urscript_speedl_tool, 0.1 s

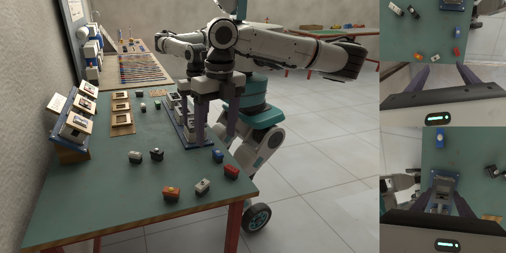R 19 419 801, 0 100 0, -96 0 -29, 71. L 68 321 521, 0 100 0, 88 0 47, 88. Base. Camera 508, 0 49 87, 100 1 0

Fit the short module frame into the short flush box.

speedl(in_tool([-0.006, 0.003, 0.036, 0.00, 0.00, 0.00]), a=5) # right
rq_move(133) # right
speedl(in_tool([0.000, 0.000, 0.000, 0.00, 0.00, 0.00]), a=5) # left
rq_move(80) # left
set_base([0.000, 0.000, 0.00])
